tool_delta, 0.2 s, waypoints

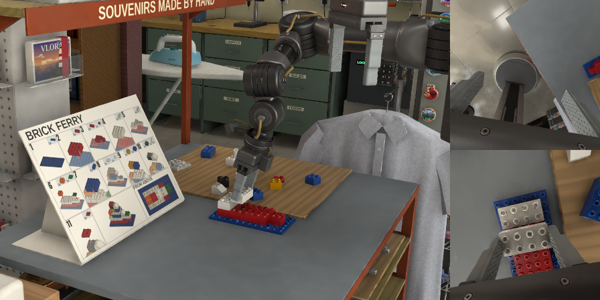R 60 568 1494, -23 97 11, 44 0 90, 62. L 216 191 1077, 0 100 0, -31 0 95, 110. Base. Camera 639, 1 30 95, 100 -3 0

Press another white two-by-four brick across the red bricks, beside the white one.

R498500511500500500488 L500500500 B500500500
